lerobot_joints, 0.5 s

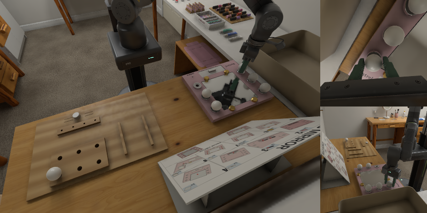R joints -55 56 71 0 53 -165, 450 440 60, 0 -1 -100, 64 -77 0, 44. Torso joints 464. Base. Camera 858 -136 553, -56 19 -81, 36 93 -3
{"j1.pos": -54.7, "j2.pos": 56.2, "j3.pos": 71.5, "j4.pos": 0.0, "j5.pos": 52.6, "j6.pos": -165.3, "grip.pos": 40, "t1.pos": 464.0, "forward.pos": 0.0, "left.pos": 0.0, "turn_left.pos": 0.0}

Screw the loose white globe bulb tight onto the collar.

{"j1.pos": -54.6, "j2.pos": 56.1, "j3.pos": 71.7, "j4.pos": 0.3, "j5.pos": 52.3, "j6.pos": -167.8, "grip.pos": 30, "t1.pos": 464.0, "forward.pos": 0.0, "left.pos": 0.0, "turn_left.pos": 0.0}
